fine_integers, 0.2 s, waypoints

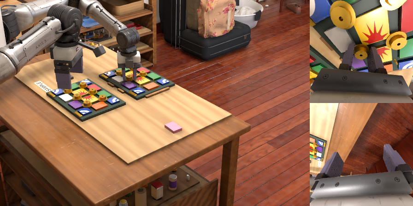R 460 -203 358, 0 0 -100, 0 -100 0, 94. L 471 439 48, 0 0 -100, 95 30 0, 34. Base. Camera 941 -1415 991, -17 85 -49, 98 19 -1
46000,-20274,35796,31413,-14,1,9400,47068,43909,4839,-18521,-25345,39,3359,0,0,0

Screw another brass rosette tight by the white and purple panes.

45960,-20275,35872,31415,-6,6,9400,47041,43909,4855,-16303,-26829,56,1559,35,-24,-1
